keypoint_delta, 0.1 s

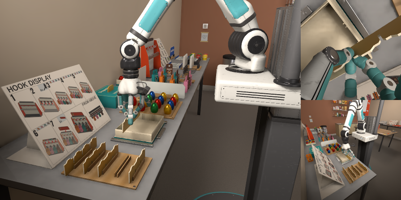R -67 356 876, 3 100 -5, -96 4 29, 1, tips 0 -6 146, 109 -35 131, 6 7 144, -6 8 144, -109 -35 131. Base. Camera 467, 0 32 95, 100 -1 0

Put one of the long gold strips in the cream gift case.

R504502551498500502506500499t500517489i502499498m492489491r509489491l498499498 B500500500
